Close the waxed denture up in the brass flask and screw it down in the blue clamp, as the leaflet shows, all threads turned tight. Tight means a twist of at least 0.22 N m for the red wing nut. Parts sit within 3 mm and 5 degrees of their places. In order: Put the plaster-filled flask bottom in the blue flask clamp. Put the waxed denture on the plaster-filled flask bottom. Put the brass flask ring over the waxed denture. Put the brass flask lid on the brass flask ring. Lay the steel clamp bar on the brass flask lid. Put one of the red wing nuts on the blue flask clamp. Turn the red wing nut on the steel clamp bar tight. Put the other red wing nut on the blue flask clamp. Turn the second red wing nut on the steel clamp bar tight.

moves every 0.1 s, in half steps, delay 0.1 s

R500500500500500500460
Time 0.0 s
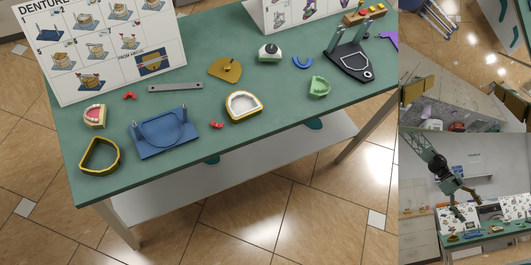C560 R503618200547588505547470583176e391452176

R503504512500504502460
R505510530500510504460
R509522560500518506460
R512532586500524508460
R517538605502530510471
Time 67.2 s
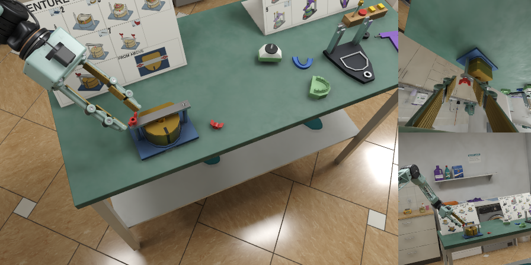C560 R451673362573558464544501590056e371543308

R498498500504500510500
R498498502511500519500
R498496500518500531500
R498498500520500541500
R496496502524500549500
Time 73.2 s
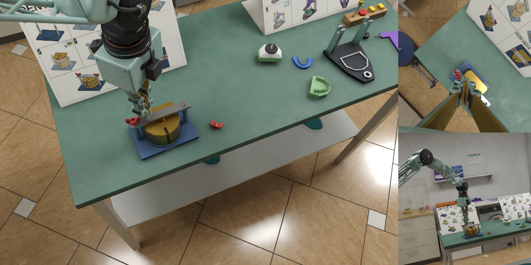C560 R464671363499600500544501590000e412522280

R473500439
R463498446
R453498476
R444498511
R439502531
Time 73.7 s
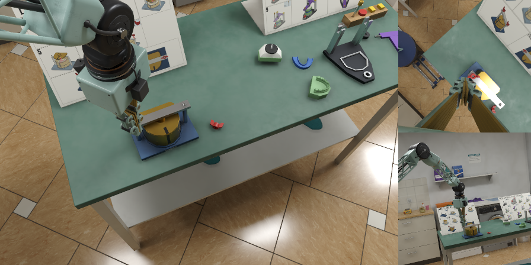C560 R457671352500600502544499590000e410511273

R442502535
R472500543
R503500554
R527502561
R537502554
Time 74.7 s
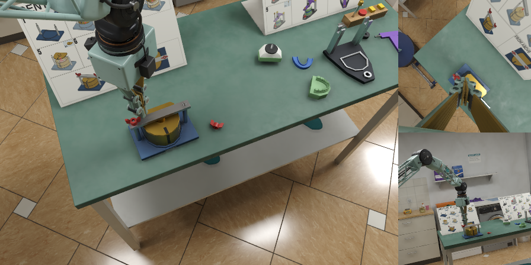C560 R461672365499600499544501590000e411522281

R497500446
R473498439
R463498446
R455498476
R448498511
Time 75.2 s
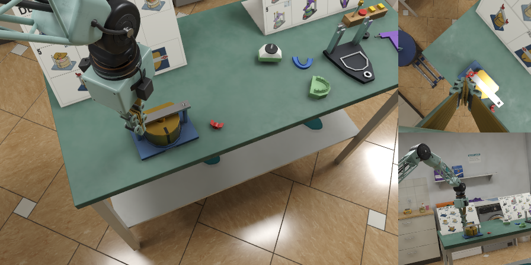C560 R461672352500600501544499590000e411513274

R453496526
R463490524496494502500
R487482519498468502500
R507480516500440502524
R523486519500424502500
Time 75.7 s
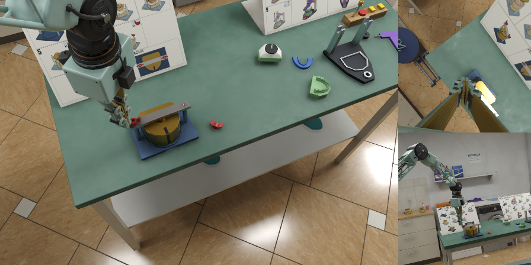C560 R451670356500600500536500593000e405511276

R531496520500420500500
R525504517500440500500
R512502507
hold
hold
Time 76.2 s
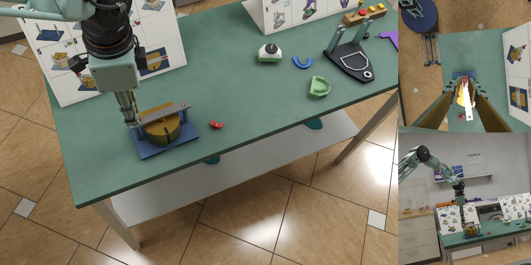C560 R457668359499600499483501599024e408515278

R500506500502496498500
R502512502502492498500
R500516502
R500514502500498500485
R500508500500504500500
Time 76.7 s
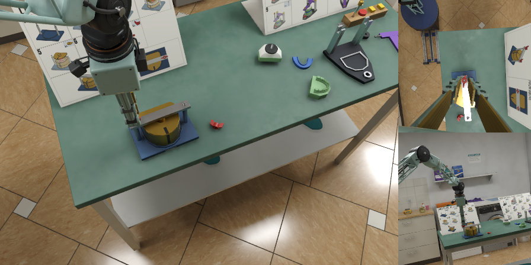C560 R457670360500600500480500598024e408515278

R500504500500514500500
R500502500500536500500
R500500500500560500500
R500500500500578498500
R500500500500584498500
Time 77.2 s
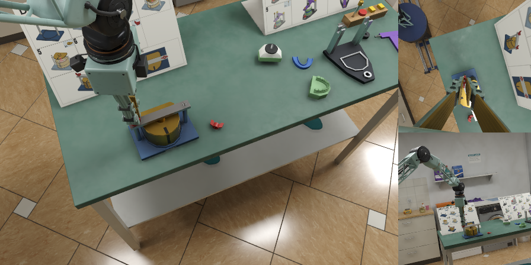C560 R457671360500600500511500599008e408516278

R498500502500586500500
R500500502500586500500
R500500502500586500500
R500500502502586500500
R500502502502586500500
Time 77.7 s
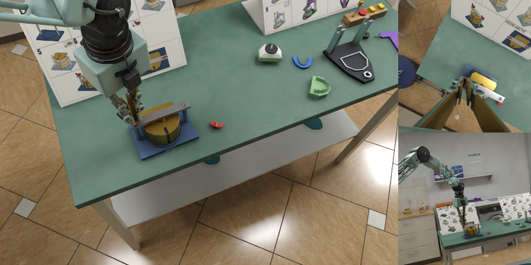C560 R457671360500600499577500564008e408516279

R500500500500586500500
R500500502500586500500
R502500502500586500500
R500500500500584500500
R502500500500584500500
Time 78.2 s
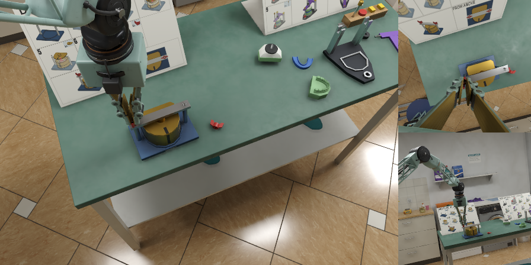C560 R457671360500600500600500493008e408516279

R502500500500576500500
R502500500500564500500
R502500500500556500500
R502500500500550500500
R502500500500544500500
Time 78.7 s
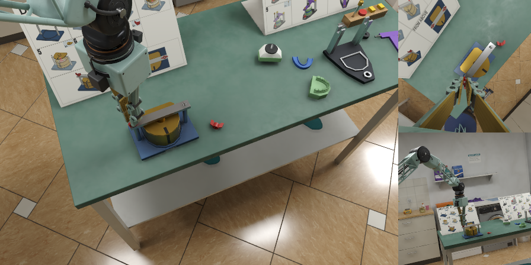C560 R457671360500600499578500438010e408516279

R500500500500536500497
R500502500500522500506
hold
hold
hold
hold
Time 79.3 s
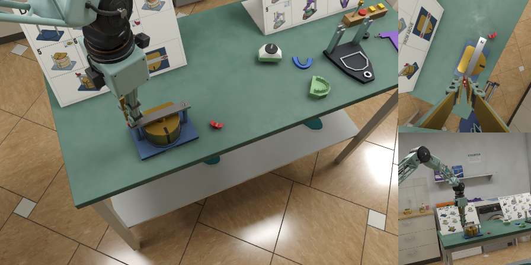C560 R457671360500600500565500424011e408517279

R500502500500504500515
hold
hold
R500498500
hold
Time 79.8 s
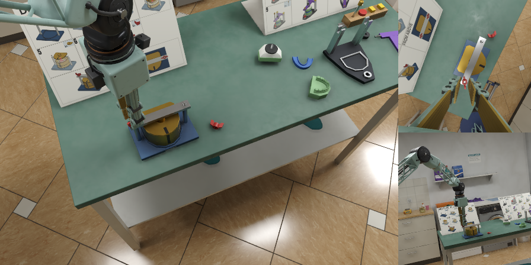C560 R457671360500600500564500423026e408517279

hold
hold
R508478502500498500536
R520458505500494500500
R555460515500484500500
R589482526500476500500
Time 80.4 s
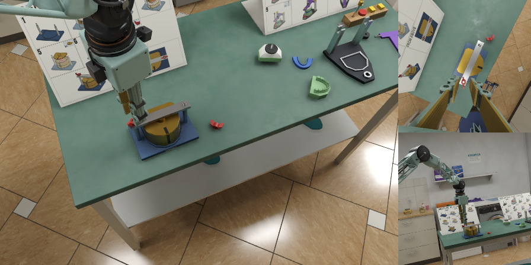C560 R458667360500600500565500424034e408515277

R618500532500468500500
R624502534500466500500
R628500536502464498500
R626504536502466498500
R612508531504470496500
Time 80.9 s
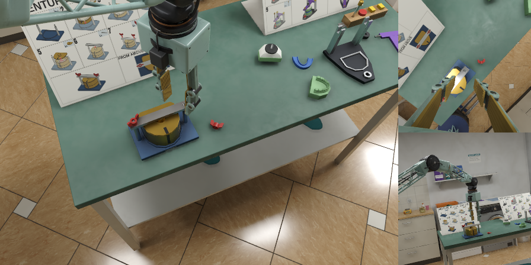C560 R486664368499600499583500444062e423534280

R597516527504474496500
R583530524504476496500
R569562521504482496500
R553594515502486496500
R531606511
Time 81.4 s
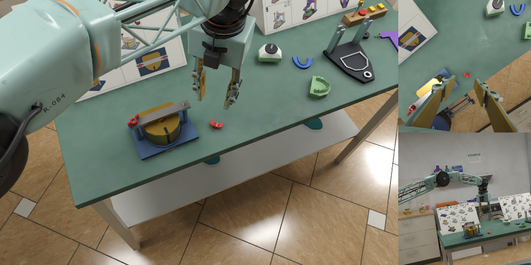C560 R510672374499600499594501465062e437565284

R512596507
R502572504
R500552504
R500528502
hold
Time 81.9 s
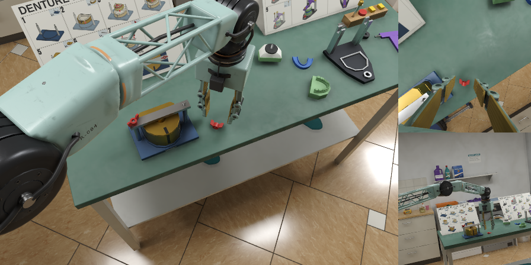C560 R513691376500600499594500467062e440583286

hold
hold
hold
hold
R502518502
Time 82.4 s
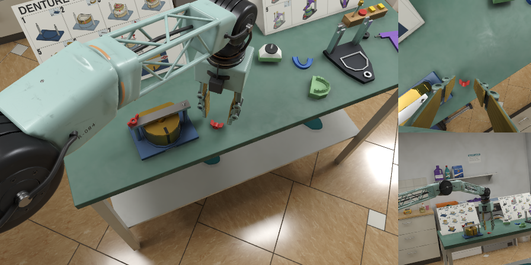C560 R513691376501600500594499467062e440581286

R502536502502500502500
R502544502
R500532500
R500514502
R500506500
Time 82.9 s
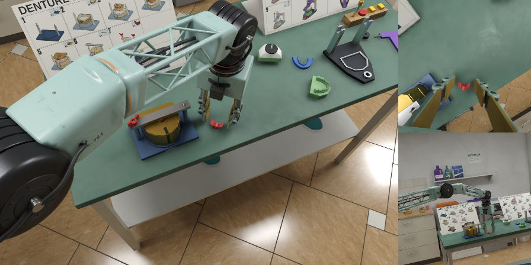C560 R513699376500600500594501467062e441587286

hold
R500500500500500500467
hold
hold
hold
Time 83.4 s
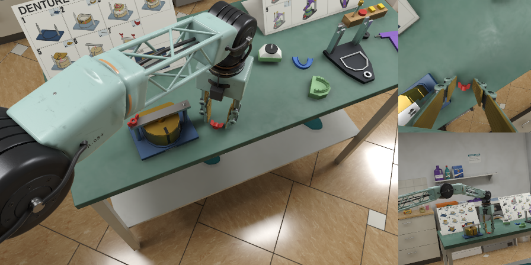C560 R513699376500600501594500467046e441587286

R500502500
hold
hold
hold
R500476500
R500446500
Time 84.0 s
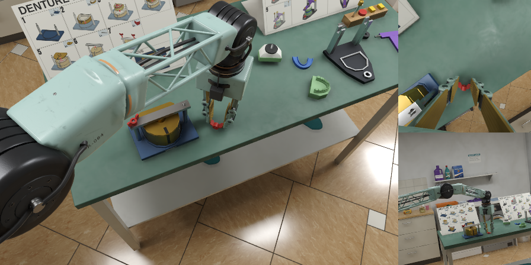C560 R513699376500600500594500467038e441587286

R500410500
R498398500502498498500
R496412498506494498500
R492430496512490497500
R492446498516488497500
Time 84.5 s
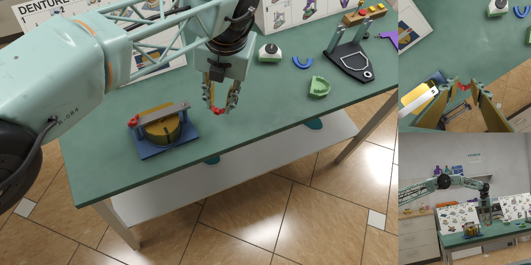C560 R513678376502600504595500470038e439569284

R490458498522484495500
R488470499530480495500
R486486495536476494500
R486490495536476496500
R484490495536476498500
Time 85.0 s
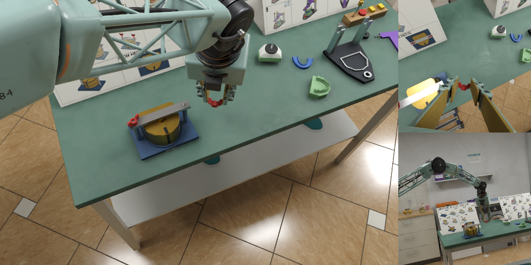C560 R510671376504596527599499486038e436540274

R486492497534478500500
R488494495532478502500
R488492497532478502500
R490496496530478505500
R488496497532476504500
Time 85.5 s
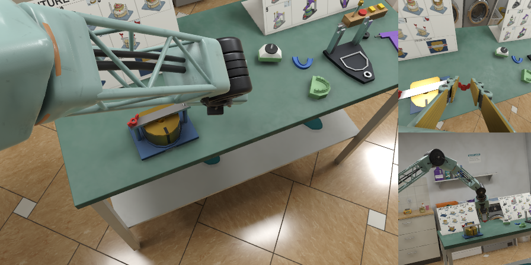C560 R506669375498585552600499505038e439528263

R488494497534476506500
R484494497541472510500
R482492497547468514500
R480492497551464518500
R480490497553462521500
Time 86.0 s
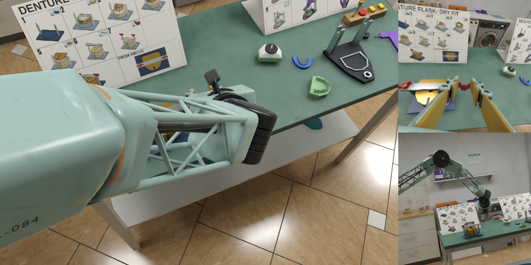C560 R501667373480565573596499527038e449532256

R480490497553462523500
R480492495551464526500
R480492495549466528500
R480492495545468528500
R482496495541470528500
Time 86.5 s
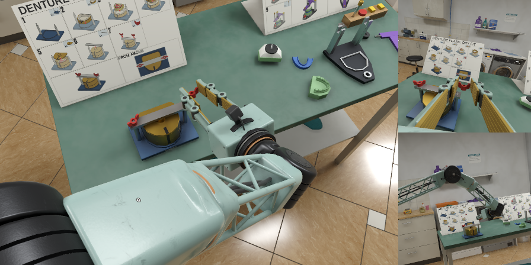C560 R496665373451533580585500552038e465560253

R484504493535474528500
R486514493531478526500
R488526495523488519500
R494534496
R496526498
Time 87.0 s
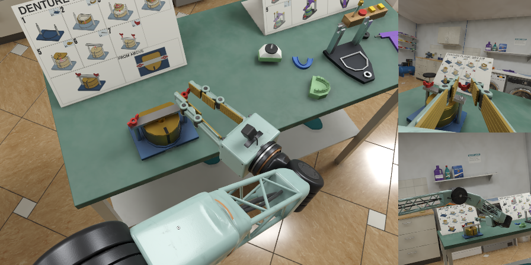C560 R492667371431502572572500569038e471596255

hold
hold
hold
hold
hold
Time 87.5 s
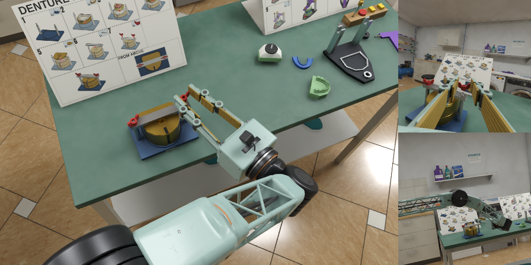C560 R492670371431500573573500569038e471601255

R502506498500496498500
R504510496
R504514498
R502512500
R500512500
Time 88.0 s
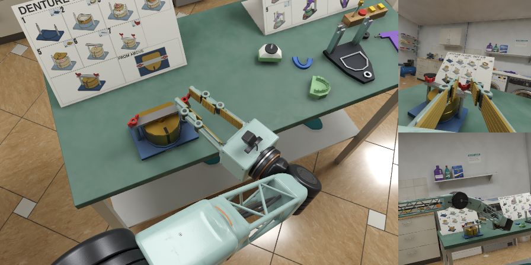C560 R493672371430501571571499570038e472604254

R500508500
R498508500500510500500
R498502498500518500500
R498500498498528498500
R498500498494526496500
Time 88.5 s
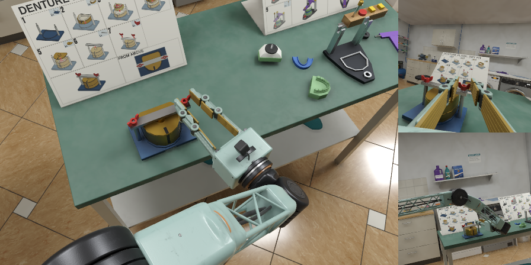C560 R492673370440497580580499560038e472599254

R498500498494524496500
R498500500496522498500
R498500500498516498500
hold
hold
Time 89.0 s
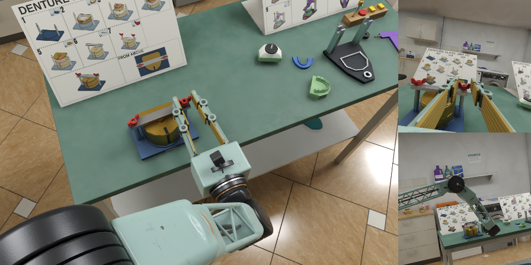C560 R491673370461500592592499539038e469577253

hold
hold
R502502500500506500518
hold
hold
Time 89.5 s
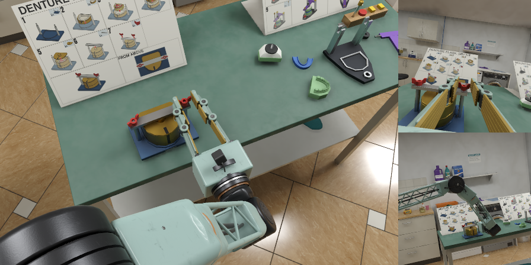C560 R491673370459500591591499541038e470577253

hold
hold
hold
hold
hold
R500476500496500498500
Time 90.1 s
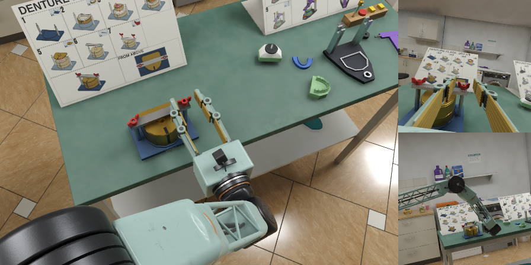C560 R491673370458501591591499542056e470577253

R500456500490500496460
R498460498475500489460
R498490498459500482460
R500502498449500476460
R502504496443500475460
